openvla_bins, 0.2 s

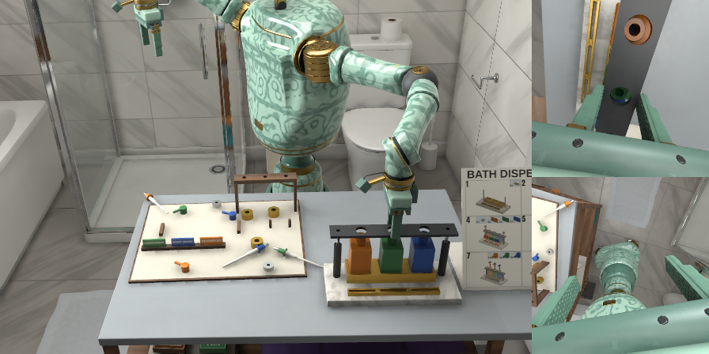R -348 -400 1830, 4 85 53, -47 -45 76, 110. L 304 119 1423, 3 85 53, 2 -53 85, 43. Base. Camera 1032, -3 -85 -53

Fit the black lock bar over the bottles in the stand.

128 128 128 128 128 128 255 128 131 129 128 128 128 77 128 128 128
